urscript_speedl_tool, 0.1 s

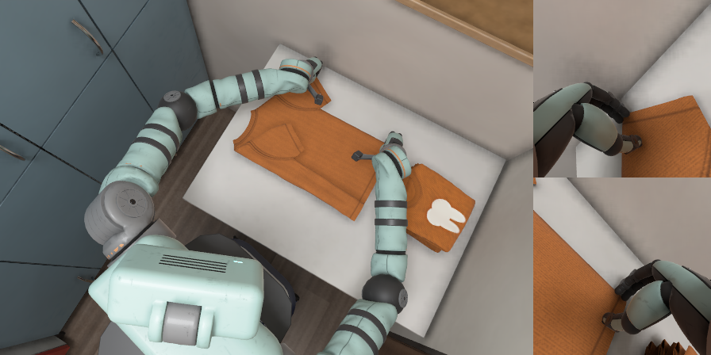R 321 1128 345, 0 100 0, 50 0 86, 30, tips 13 18 104, 18 60 105, 3 61 105. L 125 1128 555, 0 100 1, -50 1 -86, 29, tips 13 -19 105, 18 -60 105, 4 -60 105. Base. Camera 1146, 0 97 23, 100 0 0

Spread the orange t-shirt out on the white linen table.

speedl(in_tool([0.000, 0.000, 0.000, 0.00, 0.00, 0.00]), a=5) # right
rq_move(160) # right
set_thumb([0.000, 0.000, 0.000]) # right
set_index([0.000, 0.000, 0.000]) # right
set_middle([0.000, 0.000, 0.000]) # right
speedl(in_tool([0.010, 0.004, 0.001, 0.00, 0.00, 0.00]), a=5) # left
rq_move(161) # left
set_thumb([0.000, 0.000, 0.000]) # left
set_index([0.000, 0.000, 0.000]) # left
set_middle([0.000, 0.000, 0.000]) # left
set_base([0.000, 0.000, 0.00])
